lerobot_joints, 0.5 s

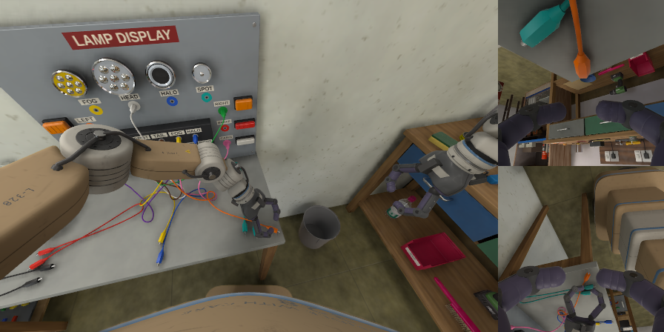R joints 125 69 -122 121 -69 19 -30, 321 -343 1070, 4 29 -95, -99 13 0, 26, tips 0 -22 130, 0 21 130. L joints 76 0 -116 68 -30 24 -39, 322 -83 898, -28 -60 -75, 91 -42 0, 25, tips 0 21 130, 0 -20 131. Torso joints 606. Base. Head 0 50. Camera 93 -3 1470, 63 0 -77, 0 -100 0
{"right_j1.pos": 124.6, "right_j2.pos": 69.0, "right_j3.pos": -122.2, "right_j4.pos": 120.8, "right_j5.pos": -69.1, "right_j6.pos": 19.2, "right_j7.pos": -30.1, "right_grip.pos": 21, "right_thumb_x.pos": 0.0, "right_thumb_y.pos": -21.6, "right_thumb_z.pos": 130.0, "right_index_x.pos": 0.0, "right_index_y.pos": 21.0, "right_index_z.pos": 130.3, "left_j1.pos": 75.6, "left_j2.pos": -0.4, "left_j3.pos": -115.8, "left_j4.pos": 67.9, "left_j5.pos": -29.6, "left_j6.pos": 23.9, "left_j7.pos": -38.9, "left_grip.pos": 20, "left_thumb_x.pos": 0.0, "left_thumb_y.pos": 21.2, "left_thumb_z.pos": 129.9, "left_index_x.pos": 0.0, "left_index_y.pos": -20.5, "left_index_z.pos": 130.7, "t1.pos": 605.8, "forward.pos": 0.0, "left.pos": 0.0, "turn_left.pos": 0.0, "pan.pos": 0.0, "tilt.pos": 50.4}

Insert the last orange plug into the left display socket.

{"right_j1.pos": 124.6, "right_j2.pos": 69.0, "right_j3.pos": -122.2, "right_j4.pos": 120.7, "right_j5.pos": -69.1, "right_j6.pos": 19.2, "right_j7.pos": -30.1, "right_grip.pos": 21, "right_thumb_x.pos": 0.0, "right_thumb_y.pos": -22.0, "right_thumb_z.pos": 129.8, "right_index_x.pos": 0.0, "right_index_y.pos": 21.1, "right_index_z.pos": 130.3, "left_j1.pos": 72.3, "left_j2.pos": -2.9, "left_j3.pos": -117.9, "left_j4.pos": 62.8, "left_j5.pos": -29.1, "left_j6.pos": 21.9, "left_j7.pos": -39.5, "left_grip.pos": 20, "left_thumb_x.pos": 0.0, "left_thumb_y.pos": 21.1, "left_thumb_z.pos": 129.8, "left_index_x.pos": 0.0, "left_index_y.pos": -20.9, "left_index_z.pos": 130.4, "t1.pos": 605.7, "forward.pos": 0.0, "left.pos": 0.0, "turn_left.pos": 0.0, "pan.pos": 0.1, "tilt.pos": 50.4}
